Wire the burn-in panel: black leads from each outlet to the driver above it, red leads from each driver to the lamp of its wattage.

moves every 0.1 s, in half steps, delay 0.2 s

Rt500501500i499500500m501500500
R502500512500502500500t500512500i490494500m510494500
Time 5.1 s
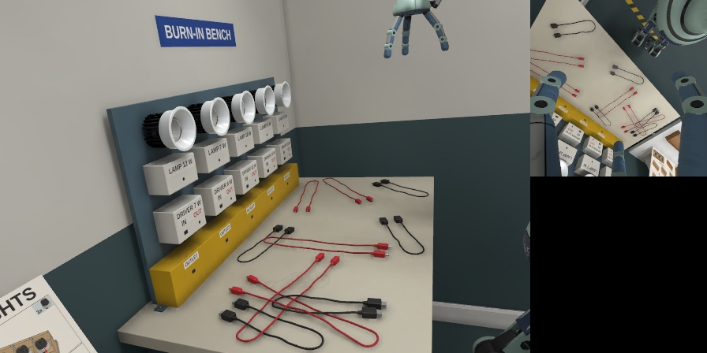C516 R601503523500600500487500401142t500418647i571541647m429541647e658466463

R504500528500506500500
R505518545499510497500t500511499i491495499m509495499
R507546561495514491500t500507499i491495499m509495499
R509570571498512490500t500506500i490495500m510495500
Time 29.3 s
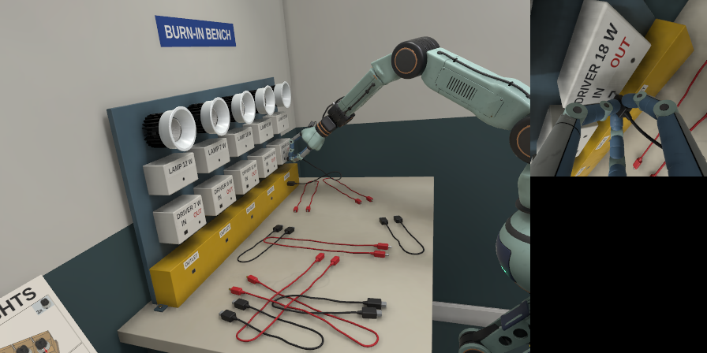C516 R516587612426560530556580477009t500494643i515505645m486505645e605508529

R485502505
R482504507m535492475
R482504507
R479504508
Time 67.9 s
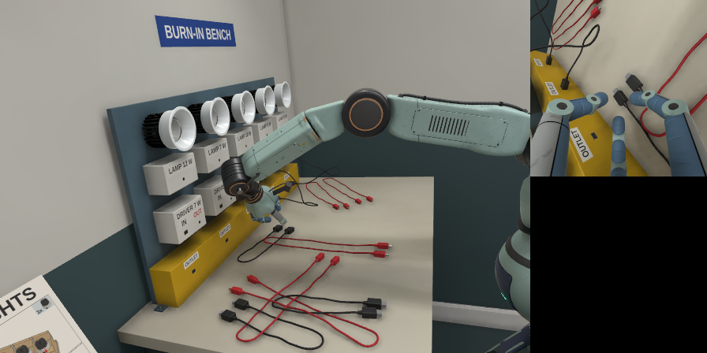C516 R495609522534570563467572439035t500475646i522513646m478513646e552533464

hold
R500500500
hold
R509494495499500497500
R524482489499498493500
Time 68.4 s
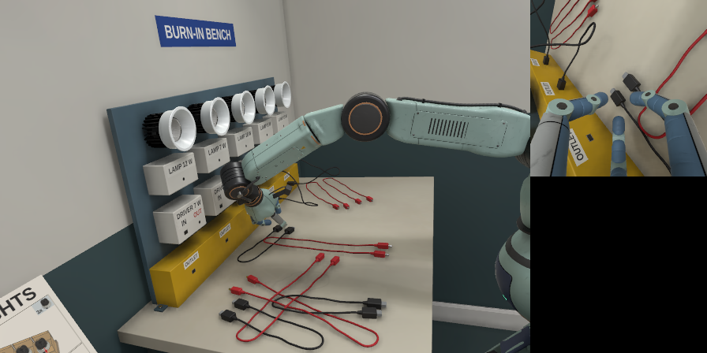C516 R495612522534570563467572439035t500475646i522513646m478513646e552534464

R529468488
R518460493
R499466502499502502500
R483486510502502505500
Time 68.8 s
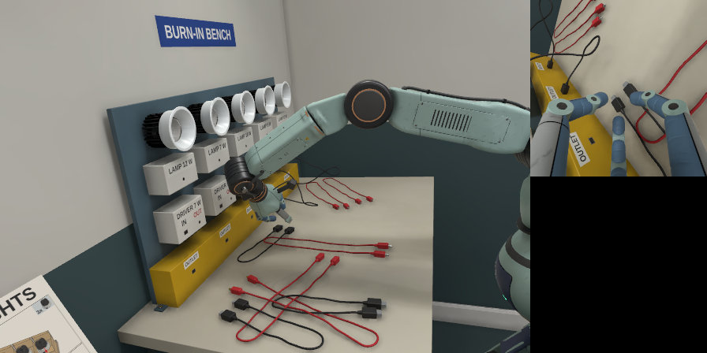C516 R500607520536569563470573438035t500475646i522513646m478513646e554528464

R477508512502502505500
R482528507
R490534504
R495530502500500500500
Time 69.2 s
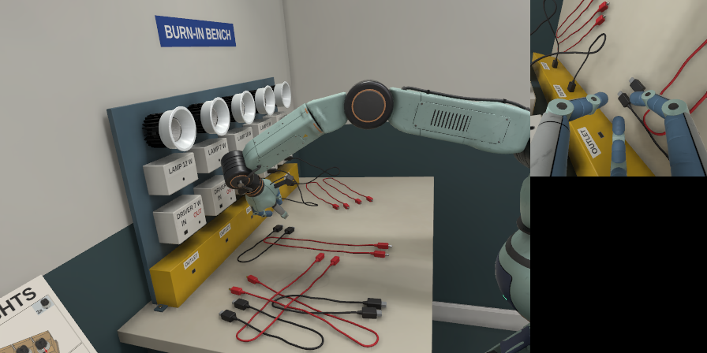C516 R496605522534569563466572439035t500475646i522513646m478513646e554528464

R499518502
R500508500
hold
hold
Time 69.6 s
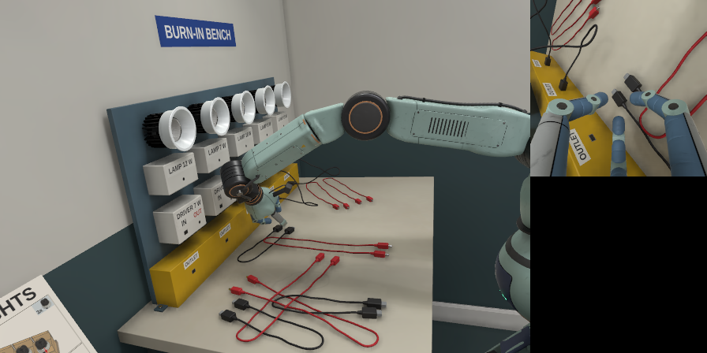C516 R496611523535569563466572439035t500475646i522513646m478513646e552534464

hold
R498504521500498500500
R495510542497496501500
R494514550497496501500
R495514548499496502500
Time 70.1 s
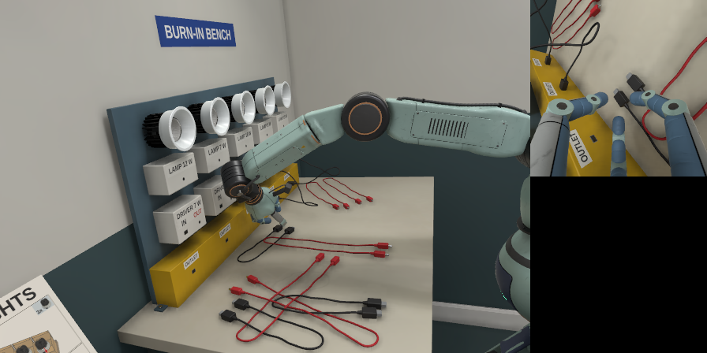C516 R495611525534570563467572439035t500475646i522513646m478513646e552534465

R496522529
R499532508500498500500
R500532500
R500526500
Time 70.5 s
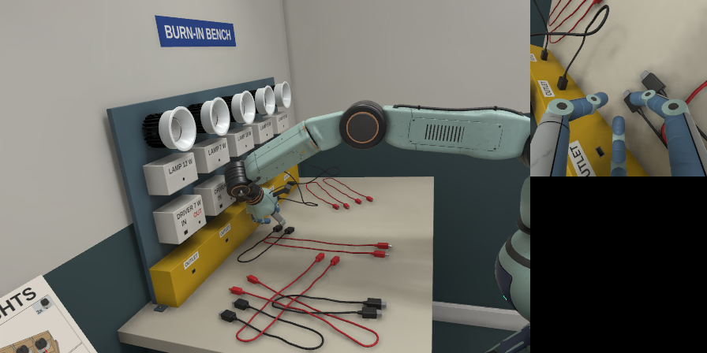C516 R494616533532571563468571437035t500475646i522513646m478513646e552540470

R500520500
R500516500t500504501i497499501m504498501
R502514501m504498500
R501514503t500504500i498502502m504498500
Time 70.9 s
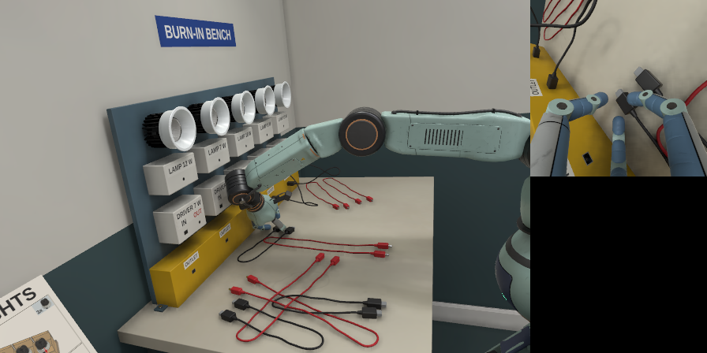C516 R494620533532571563468571437032t500475646i520509645m478513646e551544470

R501510503t500506500i496499501m505497500
R500508500t500506499i496499500
R500508500t500505500i498501500m501500500
R499510502t500505500i500503500m499503500
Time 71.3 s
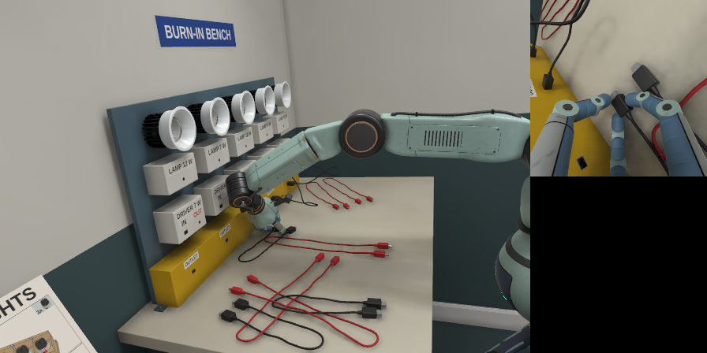C516 R494622533532571563468571437022t500481647i517508647m483508646e551545470

R501510503t500504500
R502512501t500505500m499504501
Rt500505497i491499497m509498497
Rt500514491i480493490m520493490
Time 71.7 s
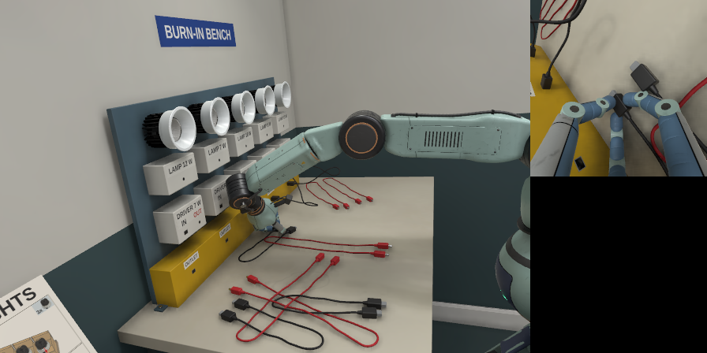C516 R494623533532571563468571437017t500487647i517506646m483506645e551546470

Rt500521485i471488481m529488481
Rt500521486
R500500500t500520488m528489482
R500492500t500518490
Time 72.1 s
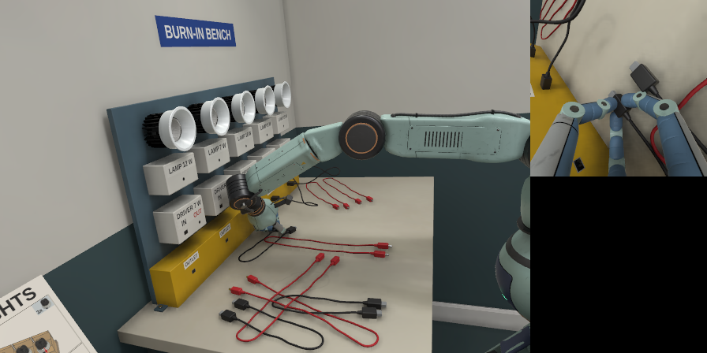C516 R494623533532570564468571437012t500490644i515504645m485504644e551546470

R500474500t500515491i472489481m529489481
R498456499t500512493i471488480m529488480
R500444500
R500442500
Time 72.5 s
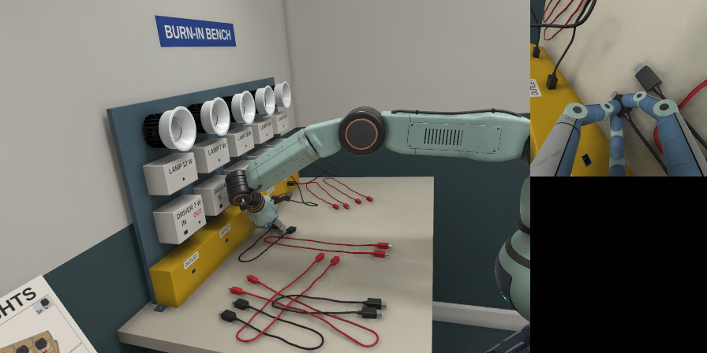C516 R494619533532570563468571437008t500495642i515505645m485505645e551543470

R500462500i470488479m530489479
R500488500
hold
Rt500510494i469489479
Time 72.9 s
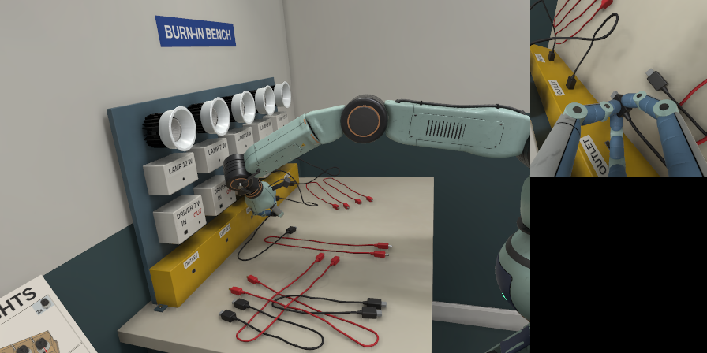C516 R494610533532571563468571437009t500495642i515504645m485505645e553536470

R503498499
R509486493497494497500
R518474488492484492500t500509495i469489478m531490479
R521474487486470492500
R519480491479458493500
